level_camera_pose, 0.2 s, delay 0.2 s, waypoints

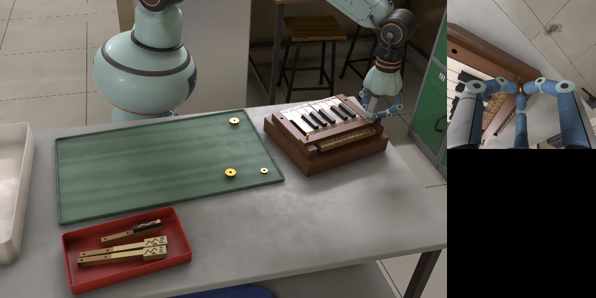R 409 730 1047, 0 100 0, 44 0 -90, 12, tips 0 -15 132, 11 6 132, -12 7 132. Base. Camera 818, 1 63 78, 100 -1 0
R602682512500600500544500410012t500500500i500500500m500500500 B500500500

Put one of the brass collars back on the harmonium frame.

R602682512501600500543500410023t500495500i506503500m495503500
